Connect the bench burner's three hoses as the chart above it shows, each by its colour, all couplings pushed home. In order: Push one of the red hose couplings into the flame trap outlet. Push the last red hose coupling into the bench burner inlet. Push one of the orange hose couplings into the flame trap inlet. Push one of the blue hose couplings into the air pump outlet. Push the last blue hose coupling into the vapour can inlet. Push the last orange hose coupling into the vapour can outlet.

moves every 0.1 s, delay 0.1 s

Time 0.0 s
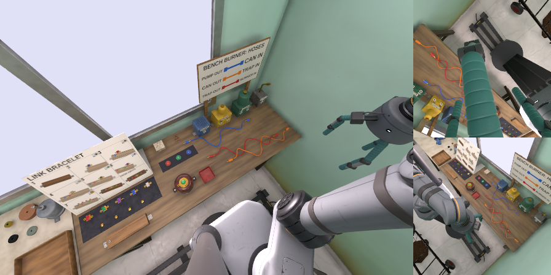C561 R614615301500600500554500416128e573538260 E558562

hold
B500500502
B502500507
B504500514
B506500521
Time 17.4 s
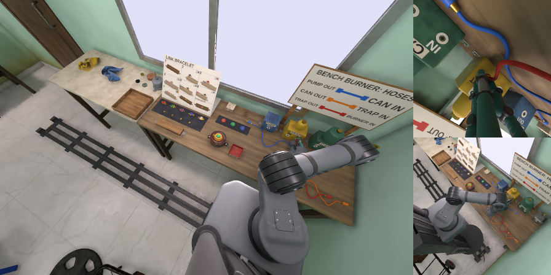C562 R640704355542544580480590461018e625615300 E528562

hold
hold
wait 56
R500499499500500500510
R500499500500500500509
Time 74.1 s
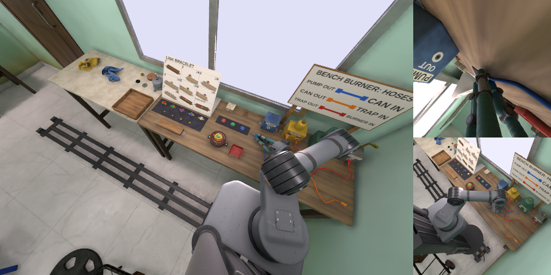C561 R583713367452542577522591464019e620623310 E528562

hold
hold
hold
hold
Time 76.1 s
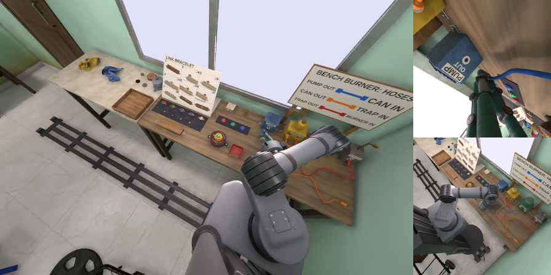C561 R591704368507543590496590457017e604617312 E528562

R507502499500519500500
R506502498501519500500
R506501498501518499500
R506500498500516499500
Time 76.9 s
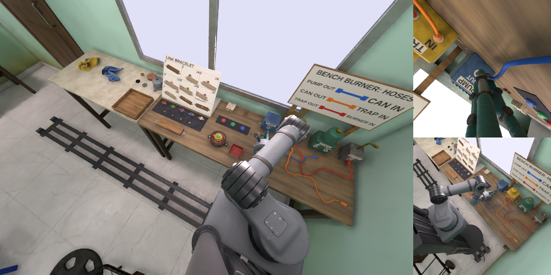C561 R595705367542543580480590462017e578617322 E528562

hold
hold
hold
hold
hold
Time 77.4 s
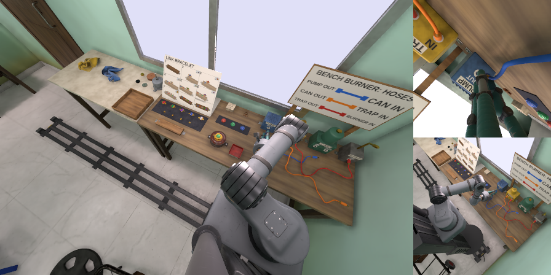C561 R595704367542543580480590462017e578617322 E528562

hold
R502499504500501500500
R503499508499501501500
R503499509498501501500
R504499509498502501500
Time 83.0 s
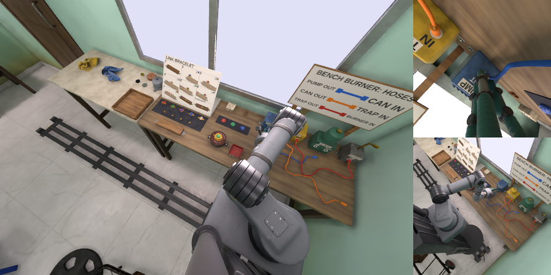C562 R599704375543546578478589460018e575613327 E528562

R500499500
hold
hold
hold
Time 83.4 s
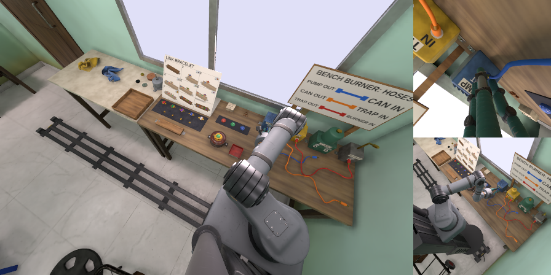C562 R599704375543546578478589460027e575613327 E528562

R499497497
R498494495500500500518
R499491490500502500500
R503488486500504500500
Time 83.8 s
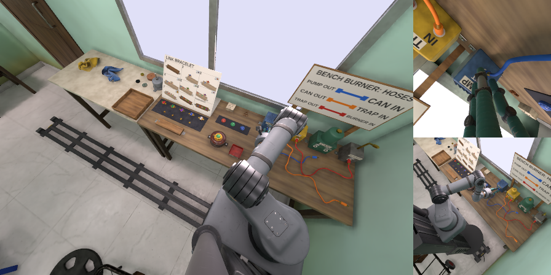C562 R598702373544546577477589460031e575611326 E528562

R512489483500509500500
R522493481500514500500
R529495481501517499500
R531496482501518499500
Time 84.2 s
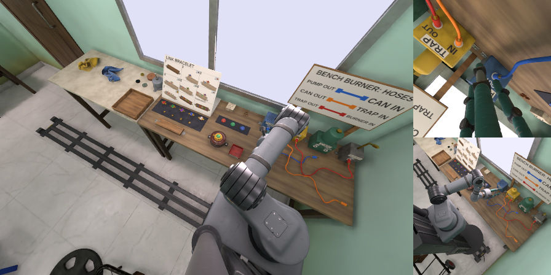C561 R607698365557545568471589466045e573607324 E528562

R531497482500518499500
R531498481500519499500
R531498480500519499500
R530499480500518499500
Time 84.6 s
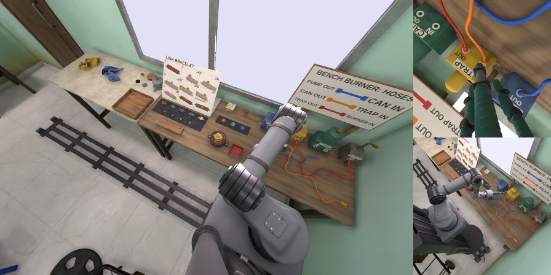C561 R620697357574544551463590475045e571606326 E528562

R530500480500518499500
R530502479500519500500
R529503479500519500500
R529505479500519499500
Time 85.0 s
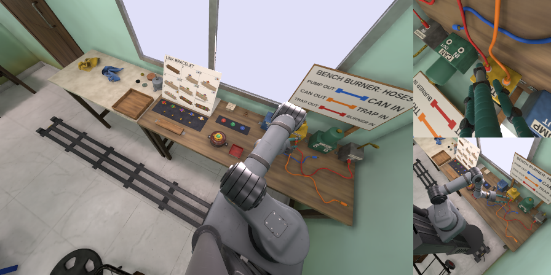C561 R633697348585544529459590486045e571606328 E528562

R528507479500519499500
R528509478500519500500
R527511479500518500500
R524511481500516499500
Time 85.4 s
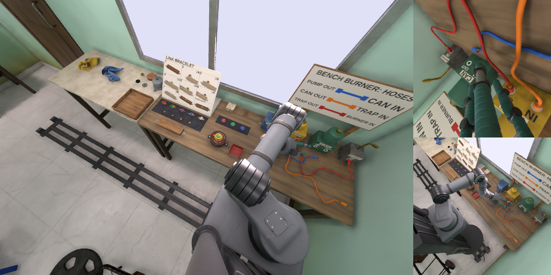C561 R646701339590543504457590499045e575611330 E528562

R517508486500512500500
R510505491500507500500
R504502496500503500500
hold
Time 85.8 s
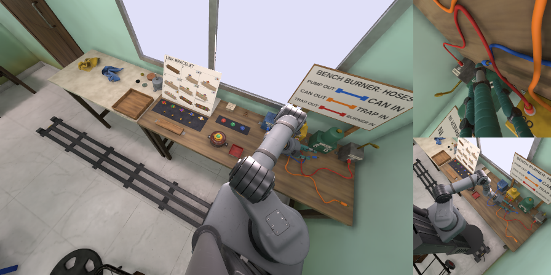C561 R651704334590542492458591504045e578615331 E528562

hold
hold
R507503500500500500486
R514506499
R521509498
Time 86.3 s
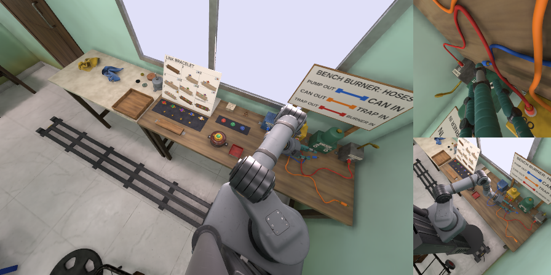C561 R653705335590542492458591504043e580616331 E528562

R523511499500500500488
R518513499
R511513500
R506510500
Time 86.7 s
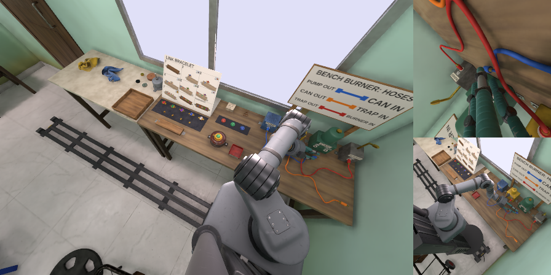C561 R661710334590542491458591504028e585622330 E528562

R502506500
R501504500
R500502500500500500472
R500501500
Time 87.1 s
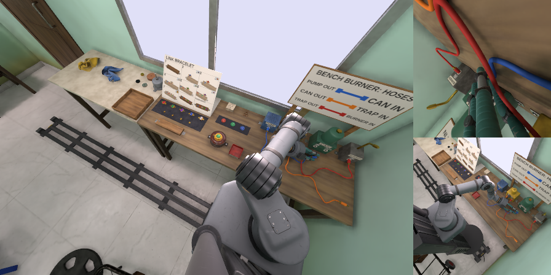C561 R663712334590542492458591504028e586624329 E528562

R501501500
hold
hold
hold
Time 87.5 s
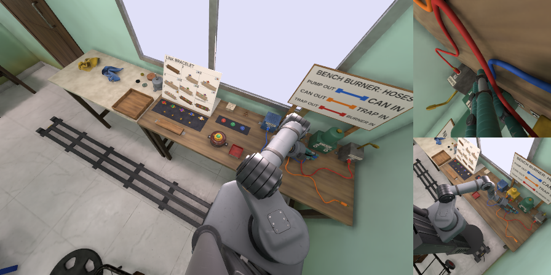C561 R663713334590542492458591504019e586624329 E528562

hold
hold
hold
hold
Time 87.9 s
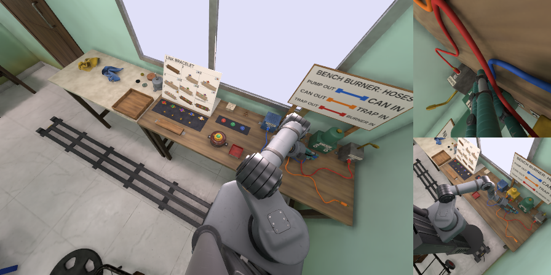C561 R663713334590542492458591504018e586624329 E528562

hold
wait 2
R500496500
R500492500500499500500
R500489500500496500500
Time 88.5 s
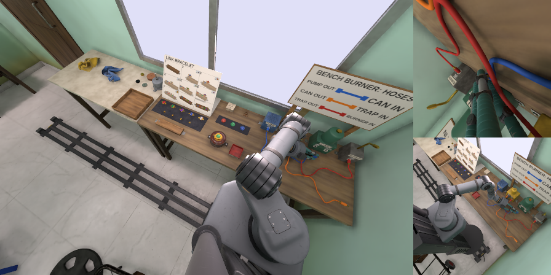C562 R663711334590542492458591504018e586622329 E528562

R501487500500493500500e508483495
R502487500499488500500
R503490501499485500500
R502493501500483500500
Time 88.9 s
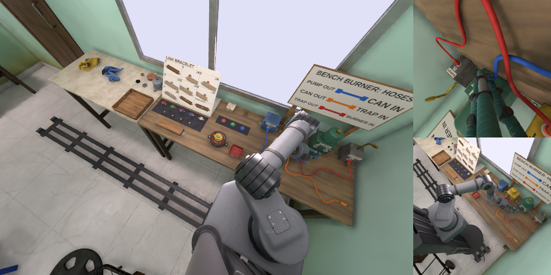C561 R663706334590542507458591496018e591616324 E528562

R500495501500482500500
R500497501500482500500
R500499501500482500500
R500500501501482501500
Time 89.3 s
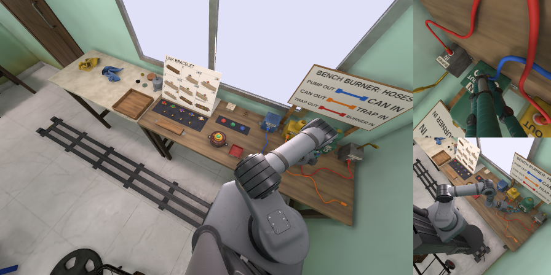C561 R663704335585543530460590485018e601614313 E528562

R500500501501482501500
R499500501500481500500
R499501500500481500500
R498501499500481500500
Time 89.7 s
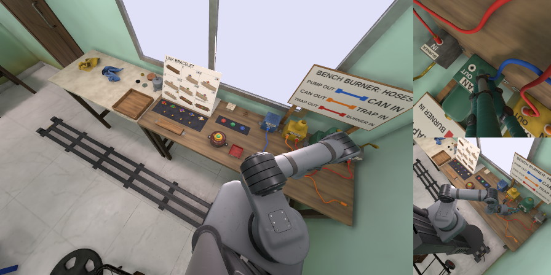C561 R663704335574543551465590475018e613614298 E528562

R498501499500482501500
R498501499500482501500
R497501499500481500500
R497501498500482500500
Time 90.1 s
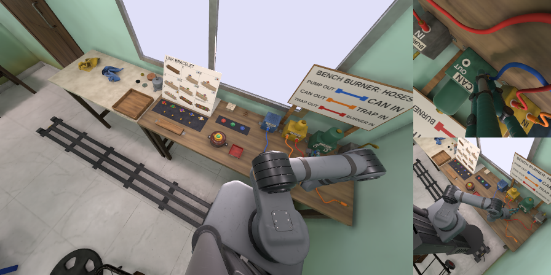C561 R661705335558543569473590467018e624614284 E528562

R498501498500484500500
R498501498500488500500
R499501498500492500500
hold
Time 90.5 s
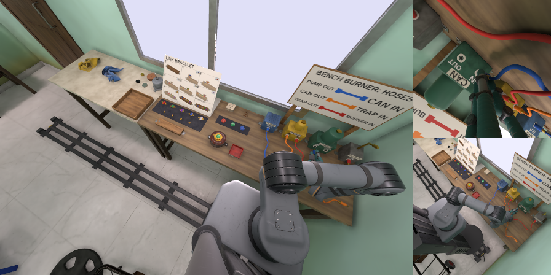C561 R660705334544543579479590463018e630614276 E528562

hold
R500500500
hold
hold
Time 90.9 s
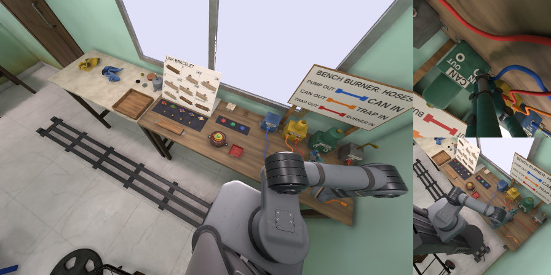C561 R660705334544543579479590462018e630614276 E528562

hold
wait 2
R503500504499499501500
R505500508
R505500509
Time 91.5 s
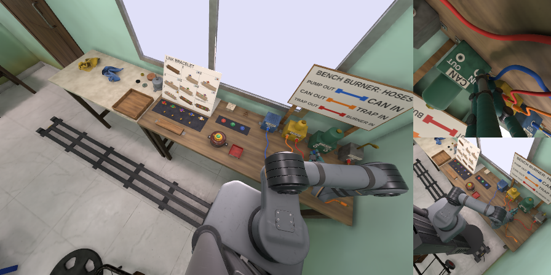C561 R661705336543544579479590461018e631614277 E528562

R505500508499500500500
R504500508
R504500507
R504500507
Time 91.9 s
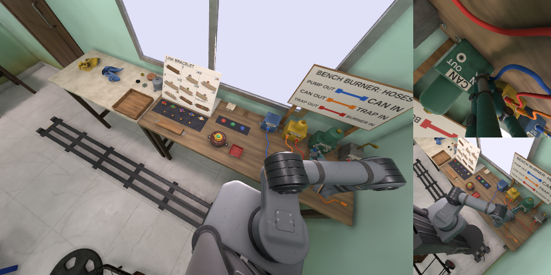C561 R663705339543545579479589461018e631613281 E528562

R504500507
R505499509500500500500
R506499511
R506499511
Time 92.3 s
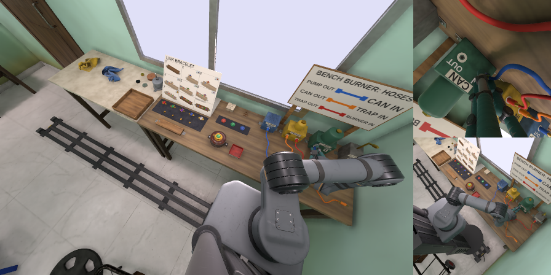C561 R664705342542546578478589460018e631612284 E528562

R507499513
R507499513
R505499509
R504499506
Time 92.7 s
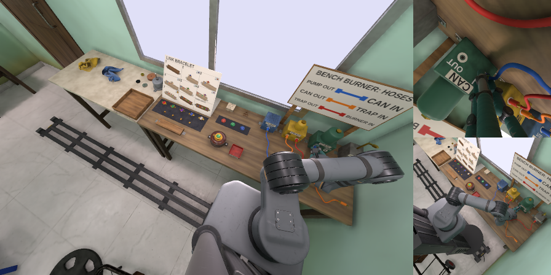C561 R665705343542547578477588459018e631612286 E528562

R502499503
R500499500
R499500498
hold
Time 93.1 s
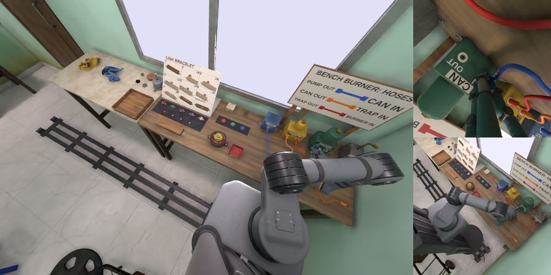C562 R664705342542545579479589461018e630613284 E528562

hold
hold
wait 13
R500499499500500500510
R500499499500500500508
